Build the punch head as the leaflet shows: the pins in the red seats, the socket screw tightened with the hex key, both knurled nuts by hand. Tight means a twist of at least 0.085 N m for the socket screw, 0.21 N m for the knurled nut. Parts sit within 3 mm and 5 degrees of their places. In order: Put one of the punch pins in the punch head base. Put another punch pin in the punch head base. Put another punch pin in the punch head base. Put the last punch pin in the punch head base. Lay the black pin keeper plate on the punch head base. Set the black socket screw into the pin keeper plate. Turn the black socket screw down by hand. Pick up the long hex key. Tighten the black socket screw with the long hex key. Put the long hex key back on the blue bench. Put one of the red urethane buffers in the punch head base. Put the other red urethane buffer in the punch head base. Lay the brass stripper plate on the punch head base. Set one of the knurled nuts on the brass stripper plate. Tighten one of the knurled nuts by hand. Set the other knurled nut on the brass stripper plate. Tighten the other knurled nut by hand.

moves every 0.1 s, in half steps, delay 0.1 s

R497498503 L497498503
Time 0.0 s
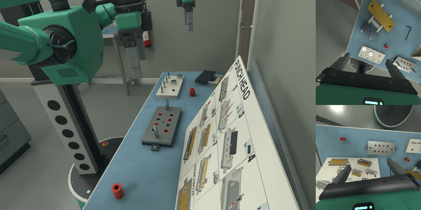C532 R484544366501600501502499600110e398496328 L529548473500600499498499400110e493504559

B499496497
B498486490
B496472480
B493459470
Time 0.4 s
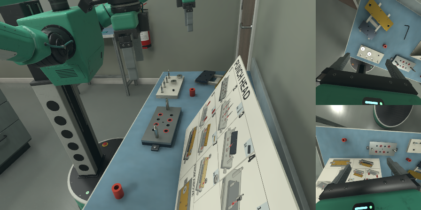C532 R482544364500600500503500600110e396496326 L528548470500600499497499400110e493504555

B490449463
B489443458
B489442457
B490444458
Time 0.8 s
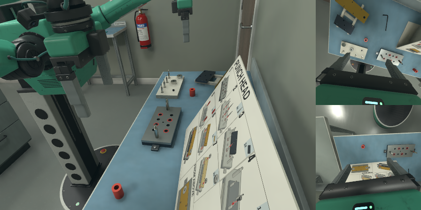C532 R462544328501600501515499599110e375496305 L520547428500600500485500401110e496504524

B491450463
B493459469
R499496507 B495471478
B497485488
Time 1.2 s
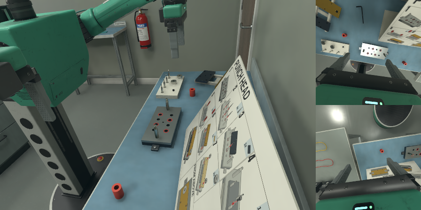C532 R444544303501600501524499597110e352495286 L511548397500600500476500403110e495504490

hold
hold
hold
hold
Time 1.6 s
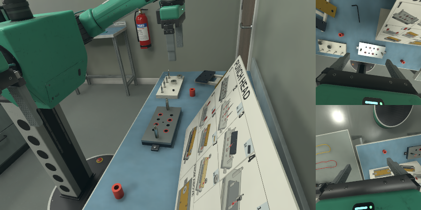C532 R440544300501600500526500597110e347495283 L509548393500600499474499403110e495505485

hold
hold
hold
hold
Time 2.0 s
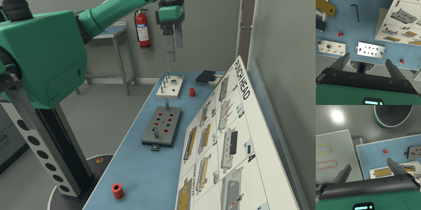C532 R439544298501600501526499597110e347496283 L508548391500600500474500403110e494504484

hold
hold
hold
R496498502
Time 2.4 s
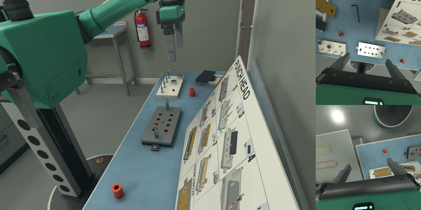C532 R439544299501600501526499597110e347496283 L509548392500600499474499403110e495504484

R494498500500502500500
R493500496501504498500
R490502494501504498500
R487506491501506498500e488510498
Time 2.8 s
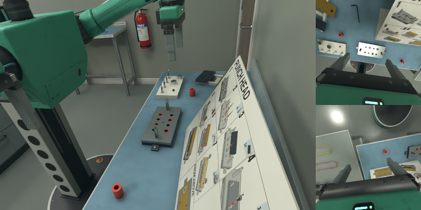C532 R438544298501600501528498596110e346497283 L509548392500600499474499403110e495504484

R485508490504508498500e486512498
R483508489504508498500e483520496
R483510489504508498500e482528493
R482514490505510497500e482532493
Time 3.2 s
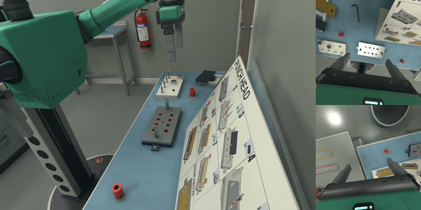C532 R436547295503600504533496594110e342501282 L508548392500600499474500403110e495504484

R482518490507510498500
R484520491507508498500
R487524494507508498500e488544490
R488526498510508498500e492550488
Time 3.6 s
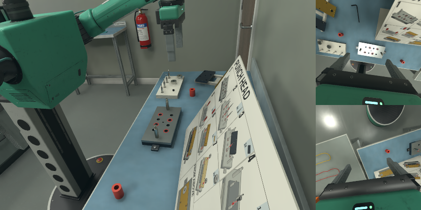C532 R433551293505599509539490592110e338509280 L508548392500600499474500403110e495504484

R492528501510508498500e498554487
R496528505508506499500e502558486
R501530511508504499500e510560485
R508530515508502499500e516560485
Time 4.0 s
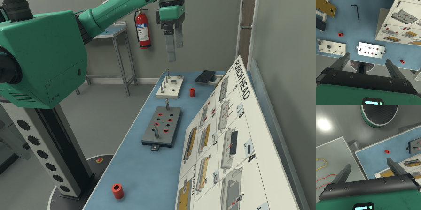C532 R432557293507599516543483589110e336519278 L508548392500600499474500403110e495505484

R514528520508502499500e524560484
R518526526506500500500e533560483
R521522528506498500500e539550486
R525520532504496501500
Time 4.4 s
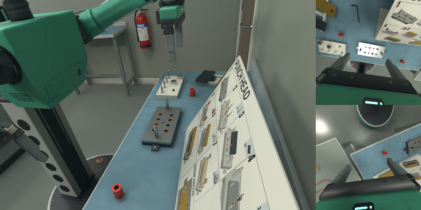C532 R435564297508597521544478587110e340531275 L508548392500600499474500403110e495504484

R528518535503494500500
R528514537500492500500e552532489 Le500502497
R528508537499492502500e554526489
R532502540497492500500e560518491
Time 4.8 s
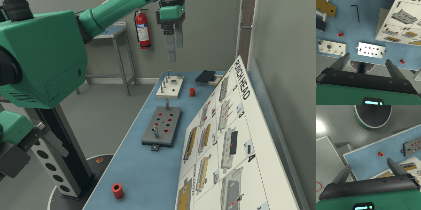C532 R441567303506597523540476588110e348538273 L509548392500600499474500403110e495504484

R532502540496492502500e560510491
R530498536493492502500e556500496 Le500502494
R528494535492492501500e556496496
R525492532492492501500e554492499 Le500502494
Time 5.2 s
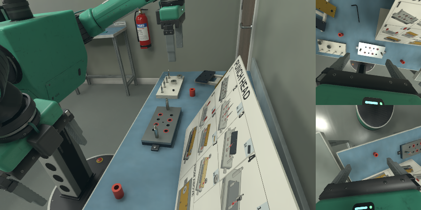C532 R448568311504598520535480592110e360540271 L509548392500600500474500403110e495504484

R522492529492492501500e549488498
R521490528489494501500e547482501 Le501504496
R518488526489494501500e543480502
R516486521489494501500e537478503
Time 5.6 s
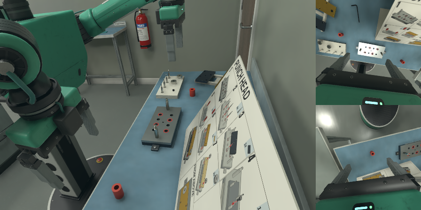C532 R453566316502599513530488594110e370538271 L508548392500600500474500403110e494504484

R513488519490496499500e531478503
R511488515490496499500e530478505
R508488512492496501500e526482504
R507490511492498501500e521486503
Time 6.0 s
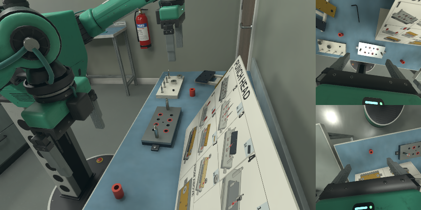C532 R456564319501600506527494596110e377533272 L509547392500600499474500403110e494504484

R505492510e516486503
R503492508494498500500e514490502
Re512494502
hold
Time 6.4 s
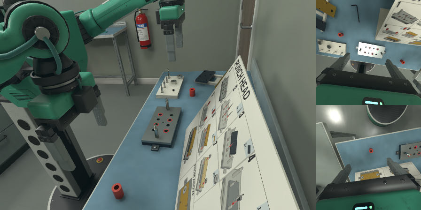C532 R458563321500600501526499597110e380530272 L508547392500600499474500403110e494504484

hold
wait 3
R498496506
hold
hold
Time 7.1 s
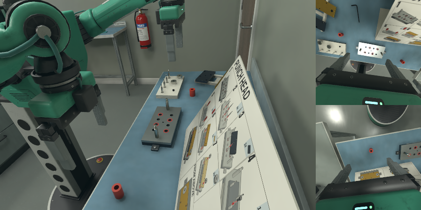C532 R458563321500600501526499597110e381530272 L508548392500600499474500403110e494504484

hold
L493504520500500500460
L486510541500500500460
L480518567500500500460
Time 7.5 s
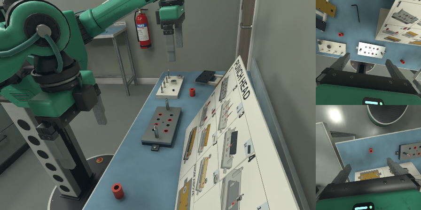C532 R458563321500600501526499597110e381530272 L508548392500600500474500403110e495505485

L475524584500500500460
L472530594500500500460
L469534595500500500475e495518593
L469538595e489516590
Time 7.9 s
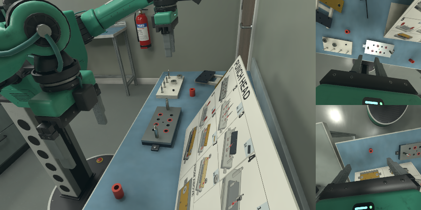C532 R458562321500600501526499597110e381530272 L504553409501600499474500403028e495508502

L470540593502502501500
L470546590
L471554586
L474562580
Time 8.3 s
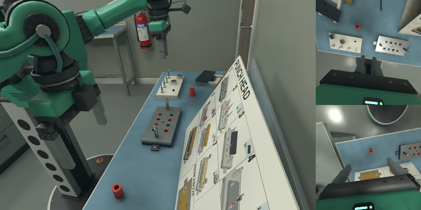C532 R458563321500600501526499597110e381530272 L498562428501600500473500404022e493512521

L477570573
L481578560
L485582545e487540539
L489574528e493532523
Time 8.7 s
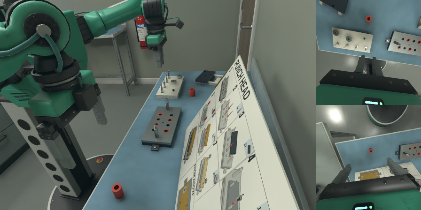C532 R458562321500600501526499597110e381530272 L494575441501600500473500404022e489521536

L494558516e498528512
L496538507e502522501
L497522503e502510501
L499510502
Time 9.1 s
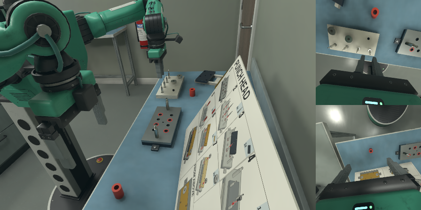C532 R458563321500600501526499597110e381530272 L493589447500600500473500404022e488527540

L499504502
hold
hold
hold
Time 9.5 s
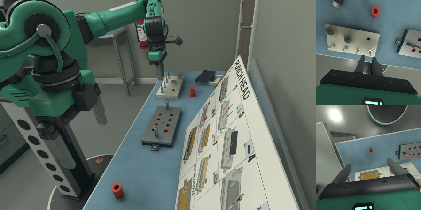C532 R458563321500600501526499597110e381529272 L493592447500600500473500404022e488528540

hold
hold
L496496502
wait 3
L497510497
L498522493
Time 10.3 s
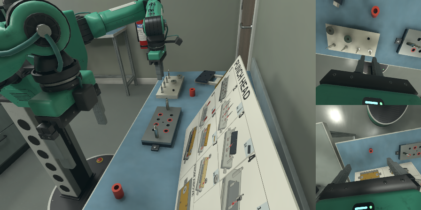C532 R458563321500600501526499597110e381529272 L493591447501600500473500404022e488527540

L498536493500500503500
L498544496
L497544500
L499536502
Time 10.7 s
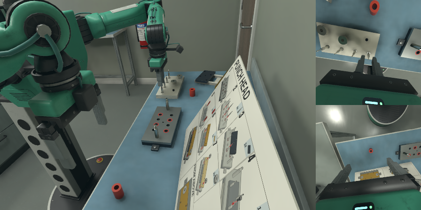C532 R458563321500600501526499597110e381529272 L492600445499600500473500404022e489531538

L499524502
L499514502
hold
hold
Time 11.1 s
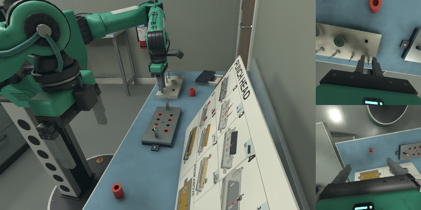C532 R458563321500600501526499597110e381529272 L492604445499600500473500404022e490534537

L497498500498500499478
hold
L499498502
hold
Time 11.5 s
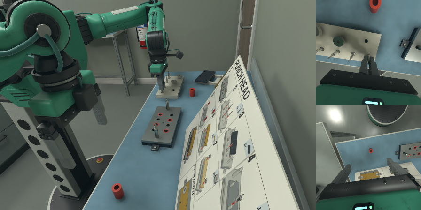C532 R458563321500600501526499597110e381529272 L492604445500600500473500404006e490534537

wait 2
L499486502
L498470499
L498450480e509470474
L501438456
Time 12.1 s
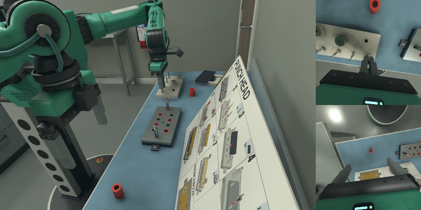C532 R458563321500600501526499597110e381529272 L492602445500600500473499404006e490533538

L503438426502500501500
L502450405
L504462393
L504470390e528482387
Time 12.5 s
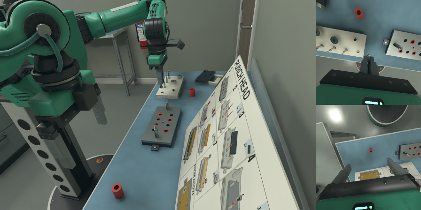C532 R458563321500600501526499597110e381529272 L493590431499600501473500404006e495527523

R497496503 L505478389e521482386
L504486388
L504496388
L504506388
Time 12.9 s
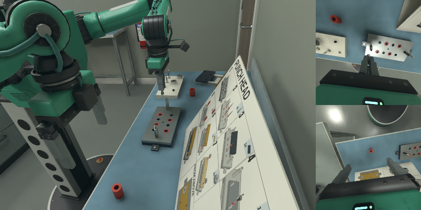C532 R458562321500600501526499597110e381530272 L494585407499600501473500404006e499523500

L506520392
L505532399e493522394
L504544425e492526417
L503548453e494530445
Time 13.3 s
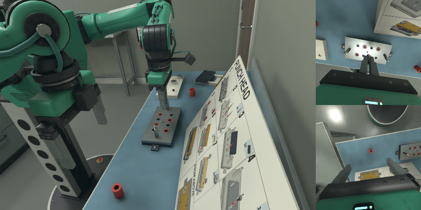C532 R458562321500600501526499597110e381529272 L494589384498600501473500404006e499526476

L501540480e496522473
L498526496e499518486
L500512503
L500504503
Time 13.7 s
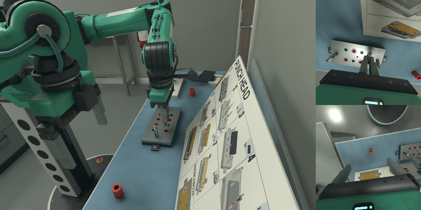C532 R458563321500600501526499597110e381530272 L494598377499600501473500404006e498531469

hold
hold
hold
hold
L496502502
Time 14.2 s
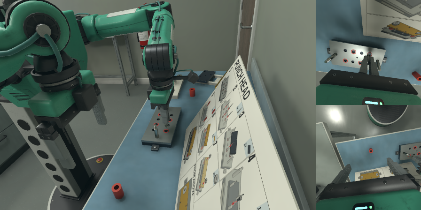C532 R458562321500600501526499597110e381529272 L495598377499600500473500404006e498531469

L496504499
L496506499
L497506500
L497506500
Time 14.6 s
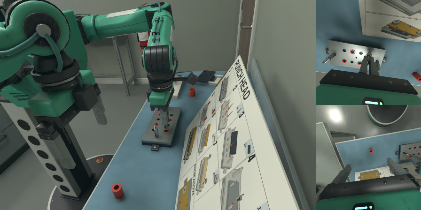C532 R458562321500600501526499597110e381529272 L494600376499600500473500404006e498532469

L496504499498500499500
L496504499
L497506500
L499506502
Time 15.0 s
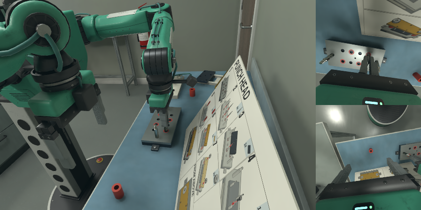C532 R458562321500600501526499597110e381529272 L494601375499600500473500404006e498533468

L500508503
L497508503
L497508503
L499508502
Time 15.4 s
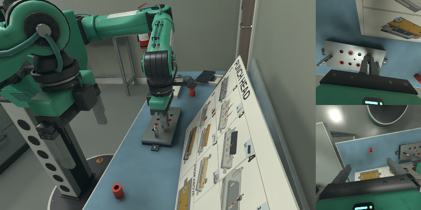C532 R458562321500600501526499597110e381529272 L494603375499600500473500404006e498534468

L499506502
hold
hold
L497500503500500500512
hold
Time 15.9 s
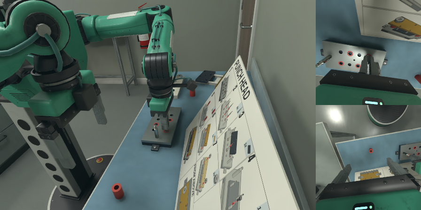C532 R458562321500600501526499597110e381529272 L494604375499600500473500404006e498535468

hold
hold
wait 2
L500478503
L499454504
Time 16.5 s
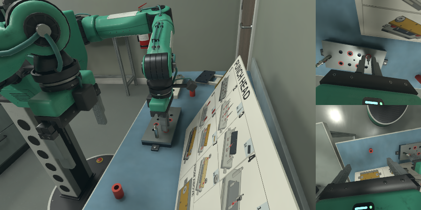C532 R458562321500600501526499597110e381529272 L494604376499600500473500404018e498535468

L499428520e501460517
L499416541500500500504e503450539
L499426572e507460566
L498450598500500500500e507474590
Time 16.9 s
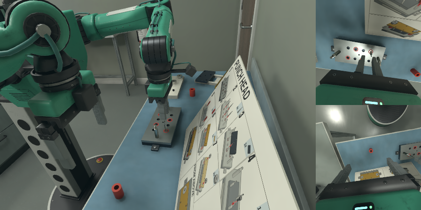C532 R458562321500600501526499597110e381529272 L494591379499600500473500404022e498527473

L499470612e504480606
L499482618
L499492618
L499498618
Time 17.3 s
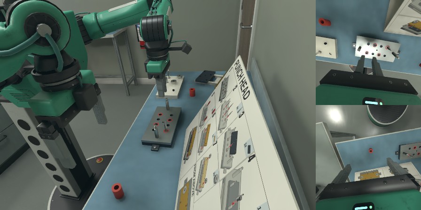C532 R458562321500600501526499597110e381530272 L494584401500600499473499404022e499522494

L498504619
L498508619e475510613
L498514616e468508612
L499518615e462514607
